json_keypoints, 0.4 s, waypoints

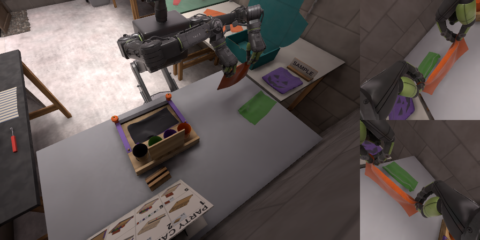R 447 137 177, 7 0 -100, 96 28 7, 0, tips 16 42 122, 23 57 125, 6 57 124, -10 43 56, -22 42 51. L 431 315 175, 7 0 -100, -96 27 -7, 0, tips 16 -43 122, 23 -56 125, 6 -55 124, -10 -43 56, -22 -41 51. Base. Camera 874 -416 725, -47 30 -83, 53 85 1
{"right": {"points": [437.8, 137.9, 296.2, 437.0, 134.7, 175.8, 456.2, 140.2, 177.2], "thumb": [16.1, 42.5, 122.5], "index": [23.0, 57.4, 124.9], "middle": [6.3, 56.7, 124.4], "ring": [-10.4, 43.3, 55.7], "little": [-22.0, 41.9, 50.9]}, "left": {"points": [422.5, 315.5, 294.4, 421.3, 317.7, 174.0, 440.5, 312.3, 175.4], "thumb": [15.8, -42.7, 122.2], "index": [22.9, -55.6, 124.7], "middle": [5.8, -54.8, 123.6], "ring": [-10.4, -43.1, 56.1], "little": [-21.9, -41.4, 51.0]}, "base": [0.0, 0.0, 0.000]}

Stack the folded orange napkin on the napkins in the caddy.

{"right": {"points": [456.7, -13.5, 311.4, 455.7, -16.7, 191.1, 474.9, -11.2, 192.4], "thumb": [16.0, 50.5, 119.5], "index": [22.0, 51.3, 122.8], "middle": [5.9, 52.3, 122.2], "ring": [-10.7, 43.6, 55.4], "little": [-21.3, 41.1, 51.2]}, "left": {"points": [444.3, 164.9, 310.0, 442.8, 167.3, 189.6, 462.0, 162.1, 191.0], "thumb": [16.7, -50.3, 119.4], "index": [21.9, -50.5, 122.7], "middle": [5.4, -52.1, 122.2], "ring": [-10.7, -43.4, 56.0], "little": [-21.4, -41.4, 50.9]}}
